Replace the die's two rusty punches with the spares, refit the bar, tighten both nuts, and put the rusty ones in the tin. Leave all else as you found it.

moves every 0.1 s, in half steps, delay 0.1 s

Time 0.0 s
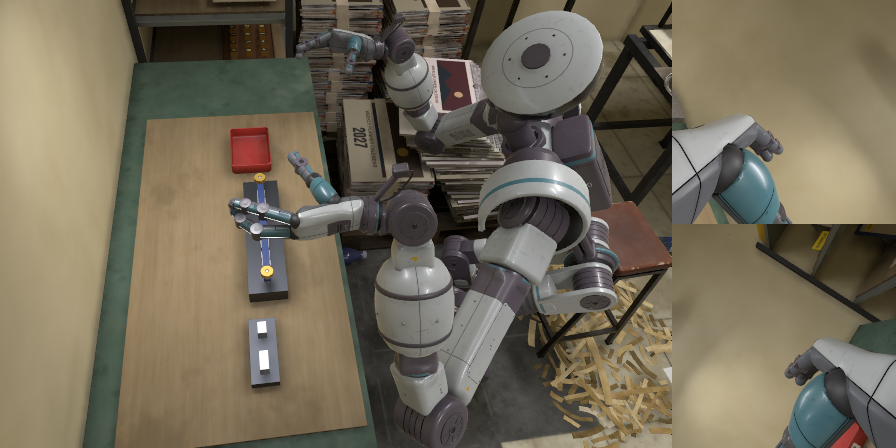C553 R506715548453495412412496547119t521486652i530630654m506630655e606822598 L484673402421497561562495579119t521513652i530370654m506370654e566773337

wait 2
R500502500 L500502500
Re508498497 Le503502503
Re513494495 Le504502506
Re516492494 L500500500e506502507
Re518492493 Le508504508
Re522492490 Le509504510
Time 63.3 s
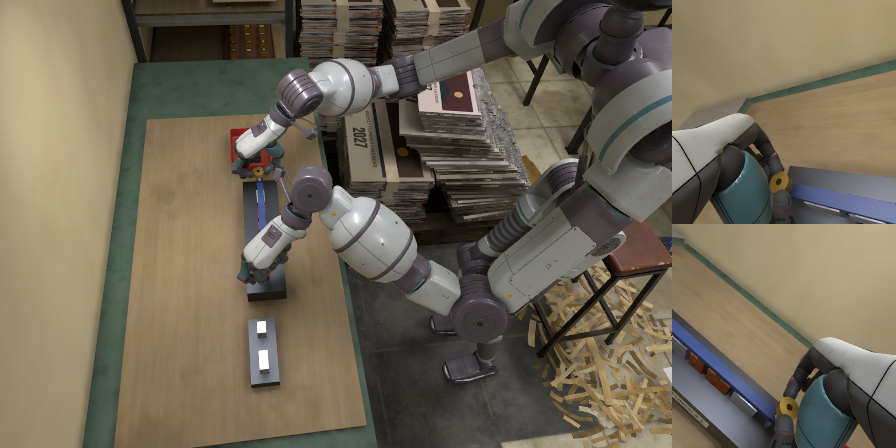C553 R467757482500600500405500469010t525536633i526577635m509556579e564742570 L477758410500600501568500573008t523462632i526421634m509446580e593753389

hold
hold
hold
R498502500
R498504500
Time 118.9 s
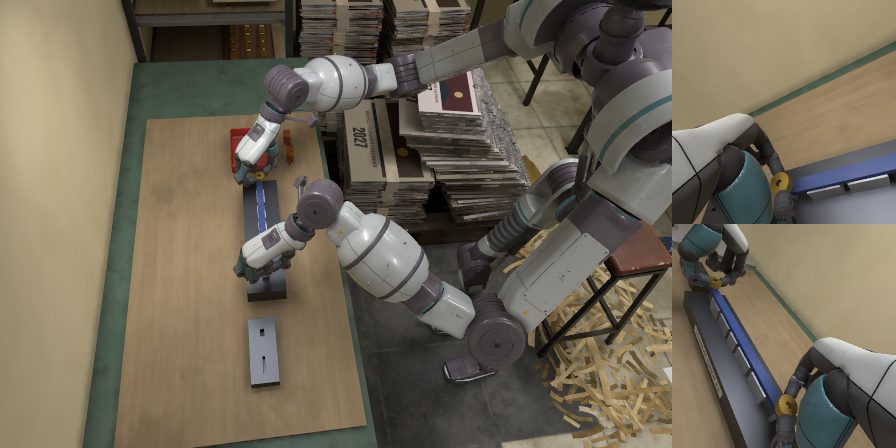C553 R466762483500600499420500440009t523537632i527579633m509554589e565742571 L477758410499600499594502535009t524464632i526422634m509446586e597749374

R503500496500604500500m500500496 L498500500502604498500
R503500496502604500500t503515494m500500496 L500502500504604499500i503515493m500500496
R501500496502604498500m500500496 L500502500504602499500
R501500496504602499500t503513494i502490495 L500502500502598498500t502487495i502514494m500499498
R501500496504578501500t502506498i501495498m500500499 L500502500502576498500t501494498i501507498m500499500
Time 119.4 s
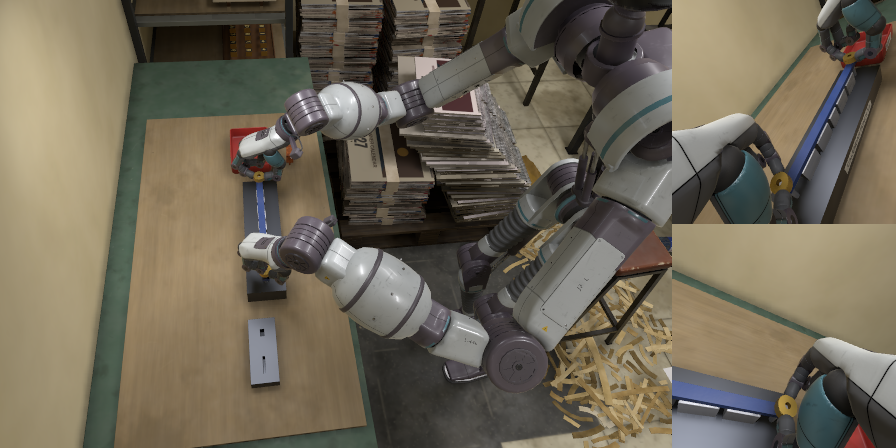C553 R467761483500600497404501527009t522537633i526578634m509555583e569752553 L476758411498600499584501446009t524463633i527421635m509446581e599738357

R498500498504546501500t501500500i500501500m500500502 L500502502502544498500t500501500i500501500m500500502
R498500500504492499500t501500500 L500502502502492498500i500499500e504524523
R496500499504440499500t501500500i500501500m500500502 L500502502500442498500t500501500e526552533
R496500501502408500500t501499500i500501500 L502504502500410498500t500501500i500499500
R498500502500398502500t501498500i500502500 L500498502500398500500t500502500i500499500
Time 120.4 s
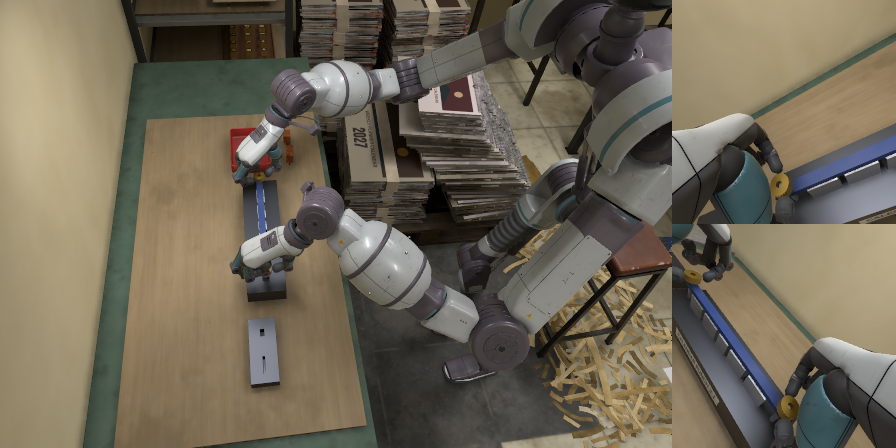C553 R467761482500600501422501437015t524533633i526583635m509554589e567744569 L476758410499600502593501537018t524470633i526417635m509446590e599750373

R498498498496424499500t500504500i500496501 L502500500496424499500i500504500
R496498497496456499500t500501499i500498499m500500499 L502498502496456499500t500496499i501503499
Rt501507496i502492496m500500496 L504500499t499499500i500500501
R501500496500500498500t501513494i502487493 L504500499498500500500t499496500i500502500
R502500498500534498500i502488494m500500496 L502500498498534500500t500496500i500500501
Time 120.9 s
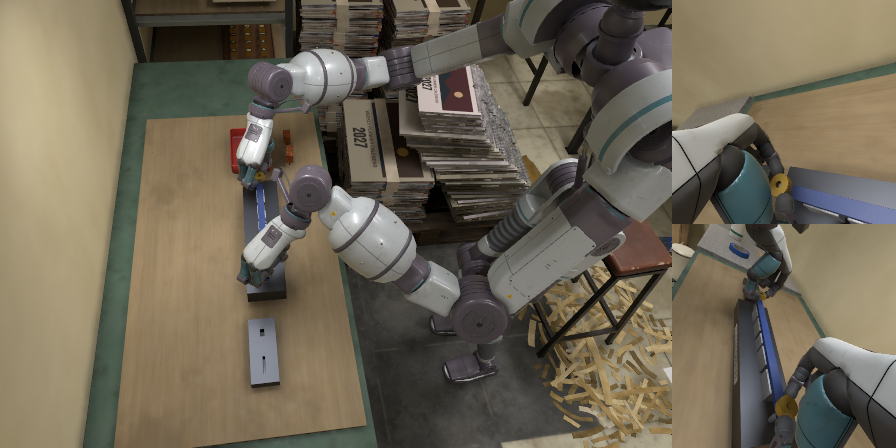C553 R466762482499600499458499409010t524536633i526579635m509555591e561737572 L477758410498600501567500575014t524468633i526421635m509445593e593753389

R502498500500572498500t502514494i502488494m500500496 L498500500498570500500t500495500
R504498501500594500500m500500496 L500500498500594500500t500499500i500502499e541484410
R502498498500602500500m500500496 L501500496502602500500t500493497i501509496m500500498
R502498498500604500500m500500496 L499502496502604500500t501487495i503514493m500501496
R502498498500606500500 L498502500502604500500t501485494i503517492
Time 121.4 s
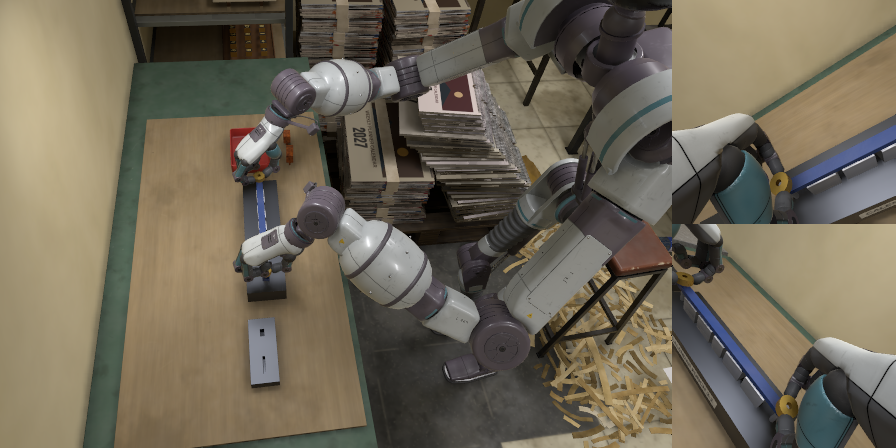C553 R467762482501600499410500456009t524536633i526578634m509555585e567744570 L477758410499600499599501515010t525464633i526421635m509445592e599750373

R502498498502606500500m500500496 L498500500504602501500m500500496
R500498498504604501500 L498500500504602499500t502485494m500500496
R500498498504600501500t502512495i502490496 L498500498504598499500t502488495i503514494
R500498498504576501500t501505498i501496498m500500501 L498498500504574501500t501495498i501506498m500501500
R500498498504542501500t500501500i500501500m500500502 L498498500504540501500t500501500i500501500m500500503
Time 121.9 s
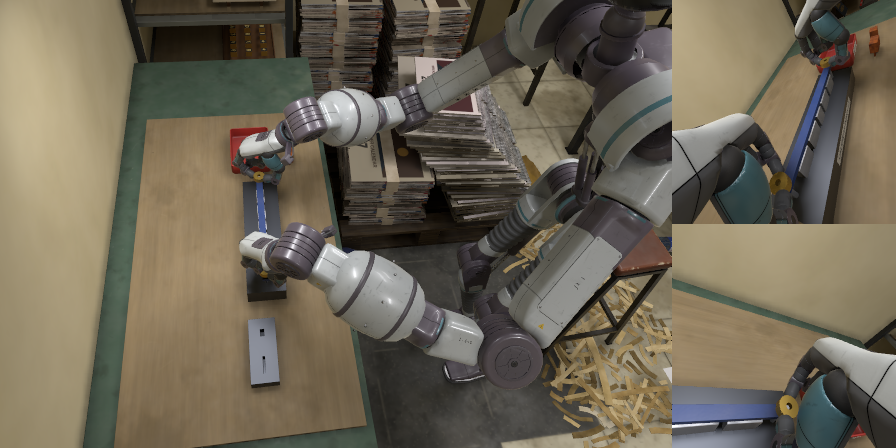C553 R468762482500600498412501547010t523536633i527578634m509555580e568753544 L476758411498600499570501429009t525463633i527422635m509446586e596736358

R500496500504488501500t500499500 L500500500502486498500i499500500
R498498502502436500500 L500502500502436498500t499501499i500499499
R497500504502408500500t501499500i500500499e507484601 L502500500502408500500t499501499
R497498504500400502500t500497500i499502500 L502498502500402502500t500503500i500498499e526550535
R498498502500398502500t500495500i499504500 L500498502500400502500t500505501i499495500m500500501
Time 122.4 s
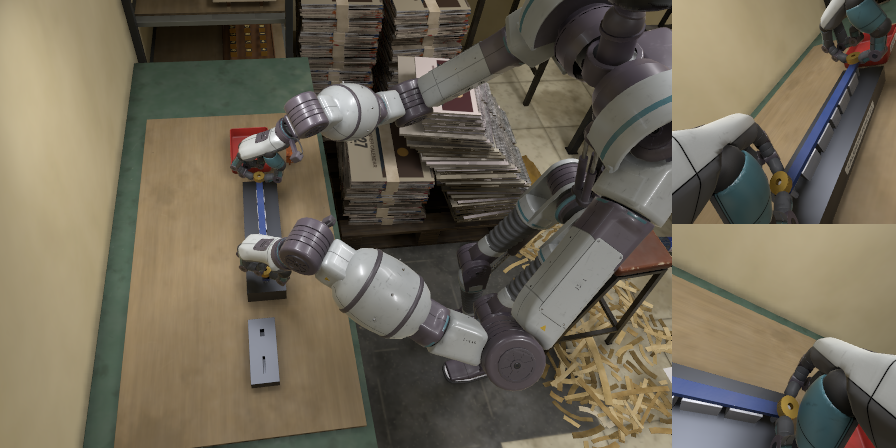C553 R467762482500600501400500508012t524535633i526581634m509555582e568751553 L476758410499600500593501464012t524466632i526420635m509446589e600740359

R496500499498396502500t500495500 L500500502500398500500t500506501i499494500m500500502
R496498499496396499500t501502500i500500501m500500511 L500500500498396500500t500499501i500501500m500500504
R496496499496396499500t500505500i500497501 L500498500498396500500t500495500i500505500
R498498500496398499500t500505500 L502500502498398500500t500495500i500505500
R496500499496422501500t500504500i500496500 L502500502496422499500i500505500
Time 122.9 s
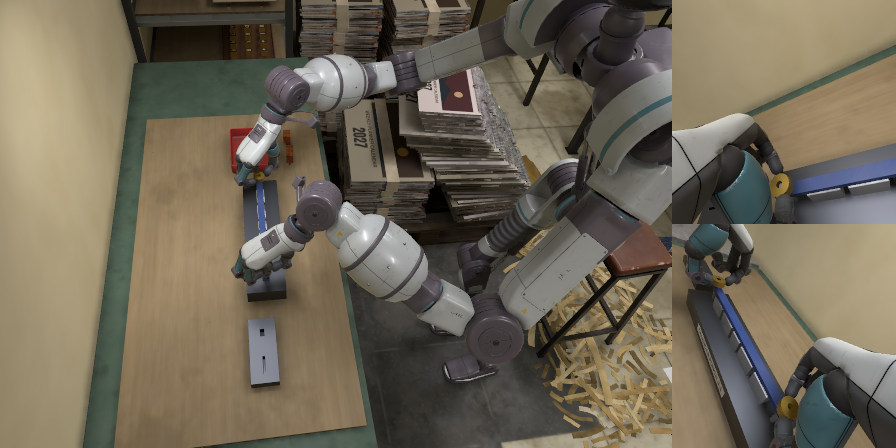C553 R467762482500600501434501425014t524534633i526582635m509554592e565741572 L477758410499600502585500552015t524467633i526419635m509446592e598751377

R496498497496454501500i500500501 L502500502496454499500t501498499i500501499e474498540
R498498498498482500500t501501499i501497499m500500499 L502500498496480499500t501493497i501506497m500500497
R501498496500498498500t501507497i502491496m500500496 L503498496496498499500t502488495i502511495m500501496
R500500498500530498500t502513494i503485493 L500500498498530500500t502485494i503513494
R502500500498568498500t501514494m500500496 L498498498498568500500m500500496
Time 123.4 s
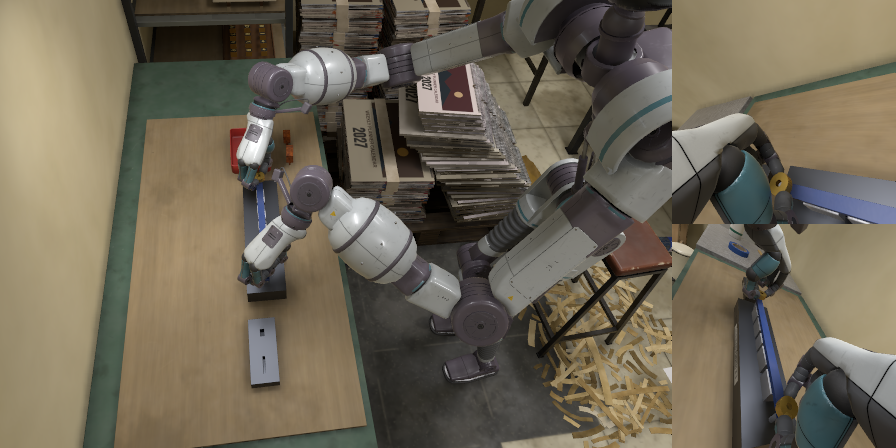C553 R466762482500600500456500410010t524536633i527578634m509555590e560735573 L477758410498600500568501573010t524464632i526422634m509446590e593752387

R504500501498594500500t502517493i502486494m500500496e538546491 L500498498500594500500t501484494i502514494m500500496
R502498500500602500500t502516494m500500496 L500500498502602498500m500500496
R502498500502604500500m500500496 L498500500502604498500m500500496
R502498500502604500500m500500496 L498500500502604500500
R502500500502604500500 L500502498504604501500i503515493m500500496
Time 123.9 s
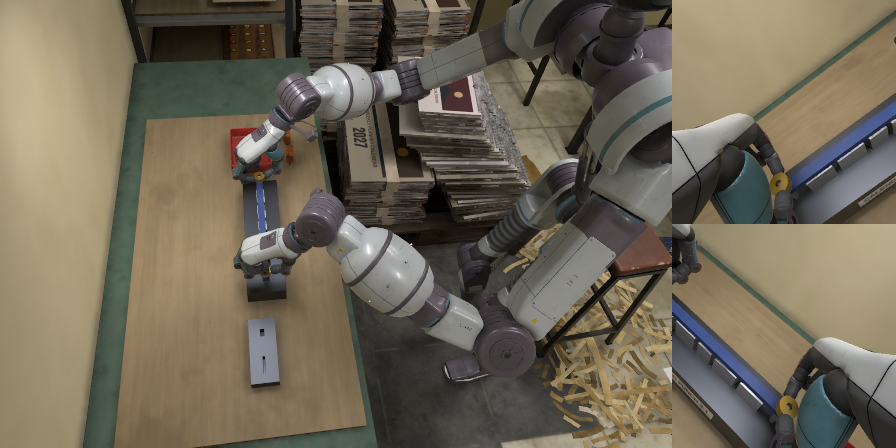C553 R467762482501600499404500472009t524537633i526578634m509555584e567745568 L476758410499600498600501498009t525464633i526422635m509446584e600747368

R500500500502604500500m500500496 L500502498504602499500
R500500500502602500500t502514494i502487494 L498502498502600498500t501487495i503514494m500499497
R500498498504578501500t501507498i501494498m500500499 L498500500502578498500t500494498i501507498m500499500
R500498500504548499500t500501500i500501500m500500502 L498500500502546498500t500501500i499500500m500500502
R500498500504522499500t501500500 L500500500502520498500
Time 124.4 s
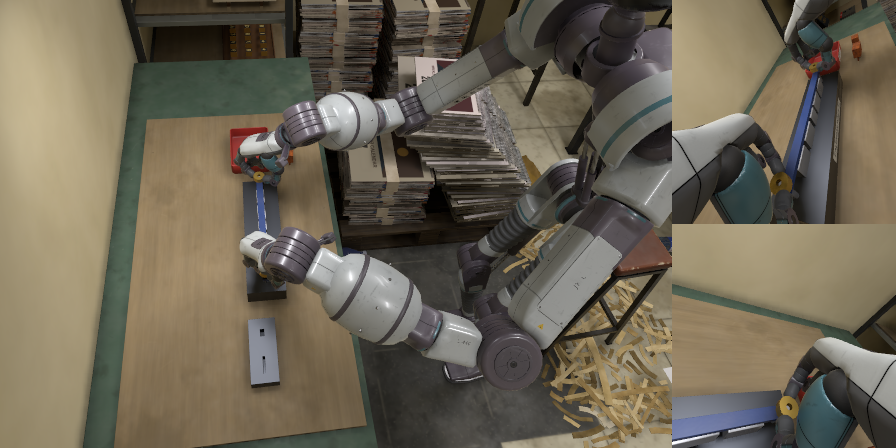C553 R467762482499600498413500550010t523536633i526578635m509555580e567753545 L476758411498600499568501427010t525464633i527421635m509445580e596736357

Rt501499500i500501500 Lt500501500i500499500
R500500500 Lt500501500
Rt500498499i500501499 Lt500502500i500499500
Rt500494501i499506500m500500502 Lt500506500i499495499m500500502
Rt500494501i499507500m500499506 Li499494499m500500506
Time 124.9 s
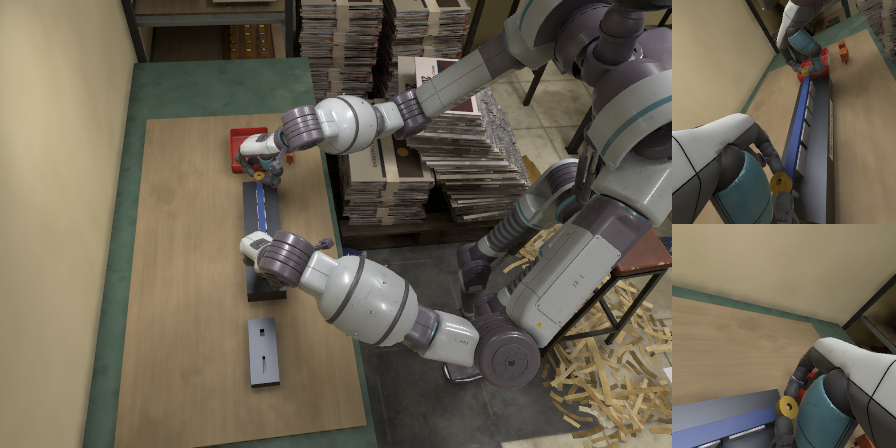C553 R468761482500600500416500555013t524534633i526580634m509555582e566752542 L476758411499600500564501423013t525466633i526419635m509446582e594734357

Rt500496500m500500507 Lt499502500i499495500m500500508
R500500500500478500500t501501499i500501500m500500507 L500500502500480500500i500499500m500500507e513526519
R498500500500440500500m500500505e509494571 L500502502500442500500t500499500m500499505e531552532
R497500504500412502500t500502500 L502504502500412500500i500501500
R497498506498400502500 L502498502500398502500
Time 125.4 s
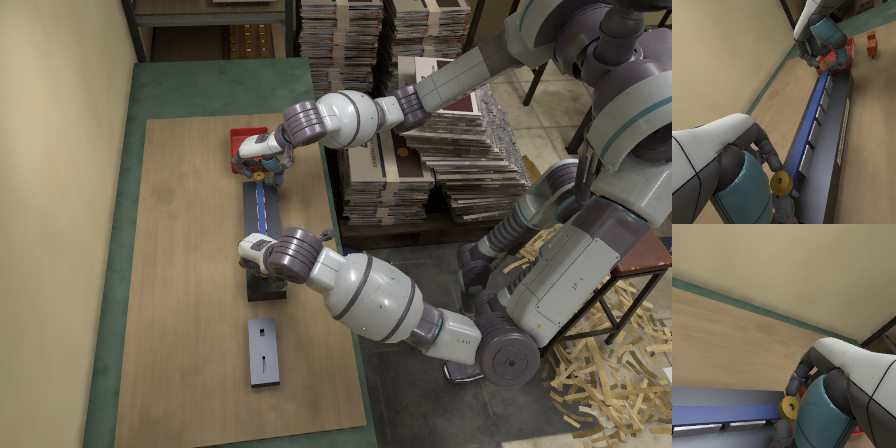C553 R467762482500600501405500530019t524530633i525586635m509554592e567752547 L476759410499600501582501443019t524469633i525414635m509446592e597739360

R498498502498394502500 L502496500498396502500
R498498500498394502500 L502500500498396500500
R496498499498394500500 L500500500498394502500t500499500
R496498501496398499500t500503500i500496501 L500502502498396502500t500496500i501504500
R496500501496402499500t500504500 L500500502498400502500t500495500
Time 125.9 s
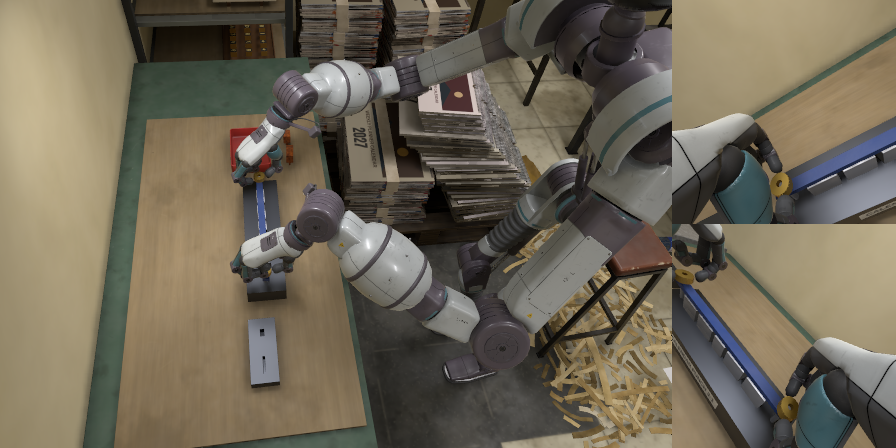C553 R467762482500600501424501435018t524531633i525585635m509554592e565741573 L476758410499600502591501540018t524468633i525415635m509445592e599752379

R498500500496416499500i500495501 L502498500498416500500i501504500
R496498497496446499500t500503500i501495500 L502498500496446499500t500502500i500504501
R496498497496474499500i500500499 L503500496496474499500i500504501
R499500496498492500500t500502500i500501499 Lt500500499i499500500
R500500498500518500500t501503498i501494498m500500499e512520490 L502500498498518500500t501493498i501505497m500500498
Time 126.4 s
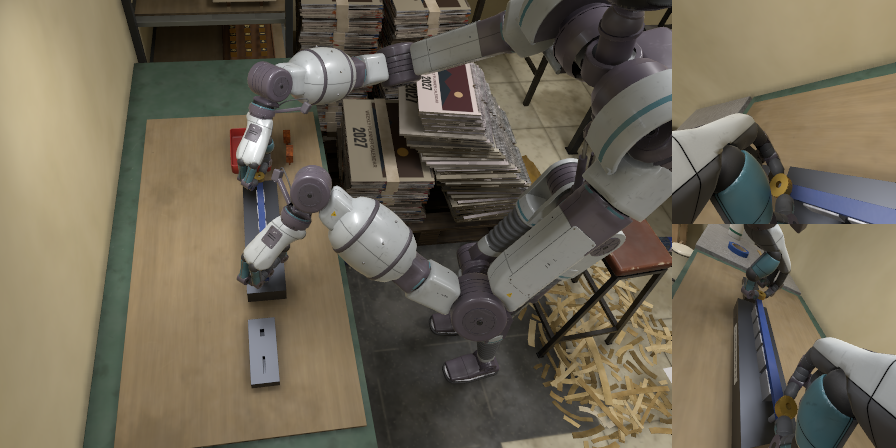C553 R466762482499600499458499409012t524535634i526580635m509554592e560735574 L477758410498600501566501575015t524469633i526421636m509445592e593754391

R502502500500558498500t501509495i502488495m500500496e534548480 L500500502498558500500t501486496i502510495m500501496
R502502500498588498500t502515493i503483493 L500502498498588500500t502483494i503515493
R502500500500600500500m500500496 L501500496500600500500m500500496
R502498500502604500500t502515494i503485494m500500496e530550449 L498500498502604498500m500500496
R502498500502608500500m500500496 L498500500502606498500t500486494i502515493m500500496
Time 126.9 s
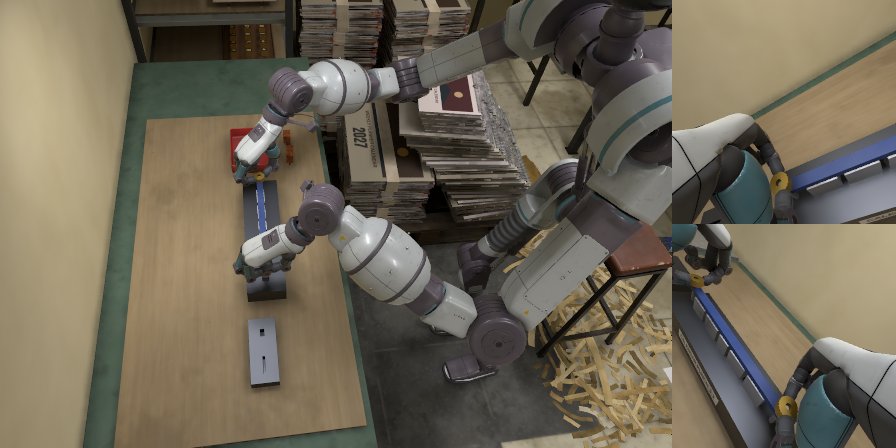C553 R466762482501600499413500450009t524536633i527577634m509554588e567744569 L477758410499600498598501522009t525463632i527422634m509446588e599752377

R502500498502610500500m500500496 L498500500504608501500m500500496
R502500498502608500500m500500496 L500502498504606501500m500500496
R502500498502606500500t503514494i502487494 L500502498502604498500i503515494
R500498498504584501500t501507498i500493498m500500499 L498500500502584498500t500494497i501507497m500500499
R500498498504552501500t501500500i500499500m500500502e486496444 L498500500502550498500t500501500i500501500m500500502
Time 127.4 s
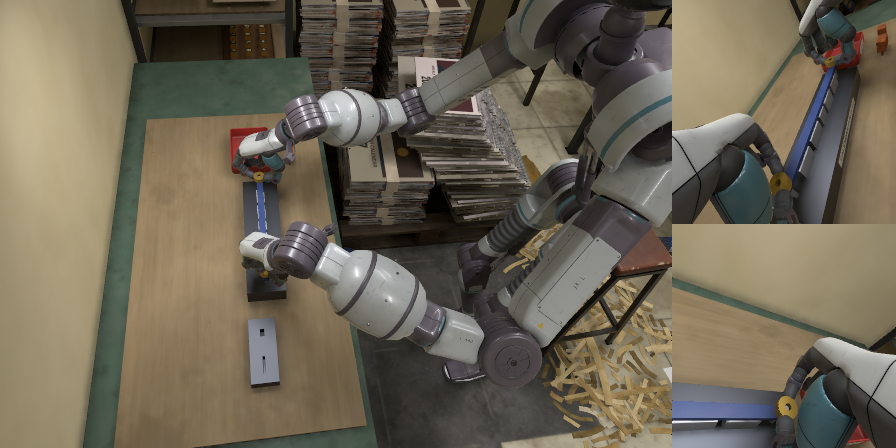C553 R467762483500600497408501540009t523536633i528576634m509554582e570754546 L476758411498600499575500434009t525463633i526421635m509446582e598740360

R498498498504500501500t501499500i500501500 L500500500502498498500i499500500
R498500500504446501500t501499499m500500502 L500502500502446498500t500501500i500499500m500500502
R498502502502412500500t500499499i500500499 L500502500502412500500t500501500e537546519
R498498502500398500500t500498499i500501499 L502500502500398502500t500502500i500499499
R498498502500394500500t500494500i500505499m500500501e497468605 L502498502500396502500t500506501i499496499
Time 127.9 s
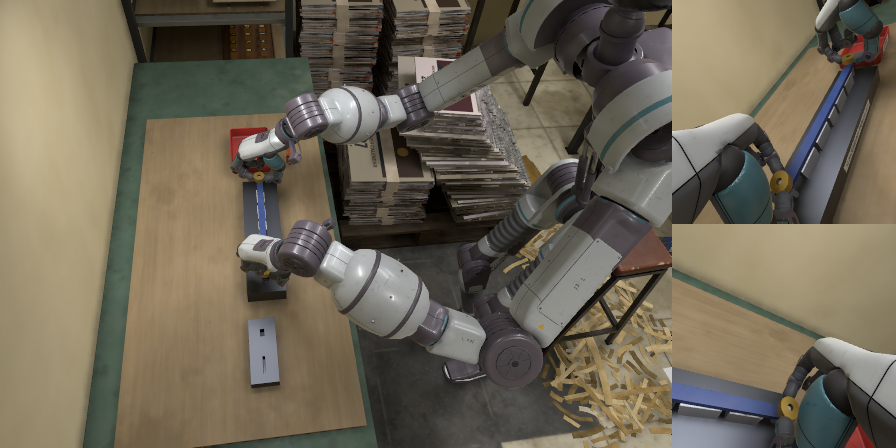C553 R467762482500600500401500511012t523534633i527579635m509554584e570753550 L476759410499600501592501460012t525465633i526419635m509446584e599741361

R496496501498392502500t501494501i499508500m500500505 L500498502500394500500
R496500499496392501500t501501501i498502501m500500509 L500500500498392500500t499498501i500501501m500500509
R496498499496394501500t501507500i498501501 L500500502496392501500
R498498500496398499500t500511500i499501501 L502498500496398501500t500495500
R498498500496422499500t500503499i500497499m499500500 L502498500498422500500t500500499i500505500
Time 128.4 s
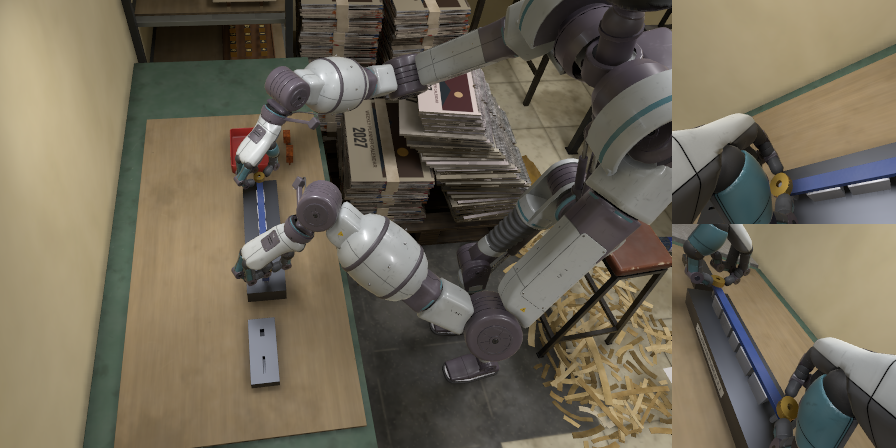C553 R467762482499600501433500425015t524533633i525584635m509554593e565742571 L477759410498600501585501552014t523467634i526419635m509446592e598752379

R496498499496454499500t501505497i502491497m500500497 L500498500496454499500t501496498i501504499m500500499
R497500495498480500500t501510495i502486495m500499496 L500500498496480499500t501490496i501509496m500500496
R499498496500498498500t501513494i502486494m500500496 L502500498498498500500t502483493i502512493
R500498498500530498500t501513495i502489495m500500496 L502500498498530498500i502512494m500500496e515494466
R502498500498568498500t501515495i502487495m500500496e533532500 L500500498498568498500t502483494i503514494m500500496
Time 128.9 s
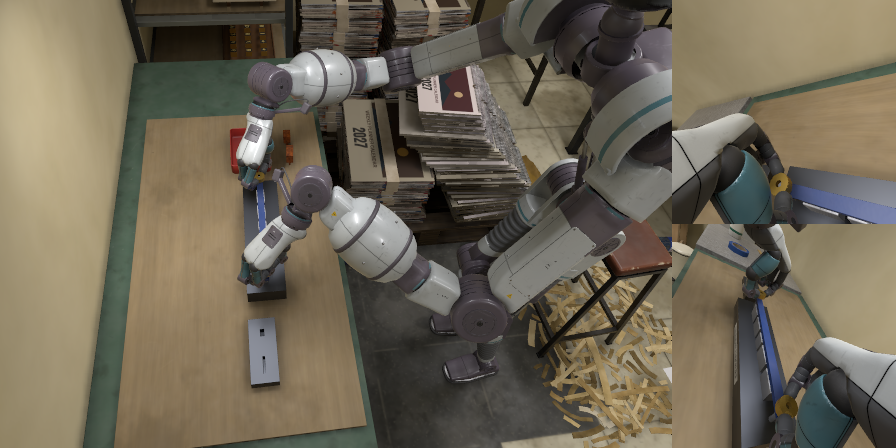C553 R466762482500600500456500410009t524537632i526578634m509554589e561737572 L477759410498600500568501573010t524464633i526422634m509446589e593754390

R502498500500594500500m500500496 L500500498500592500500m500500496
R502498498500602500500m500500496 L500500498502602500500m500500496
R500500498500604500500t502515494m500500496 L498502498502604498500i502515493m500500496
R500500500500608500500 L498502500502606498500
R500500500502610500500m500500497 L498502500502608498500m500500496
